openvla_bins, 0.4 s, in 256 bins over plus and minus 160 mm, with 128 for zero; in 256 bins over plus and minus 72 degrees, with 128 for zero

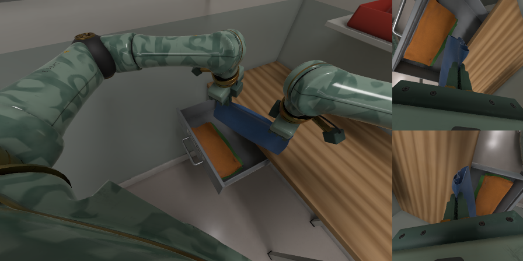R 248 -5 444, 23 32 92, -60 79 -13, 4. L 107 -101 513, 23 33 91, 60 -79 14, 3. Base. Head 26 54. Camera 1303, 0 -58 -81

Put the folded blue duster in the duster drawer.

107 121 142 123 134 143 10 124 107 152 124 133 144 10 128 128 128 128 128
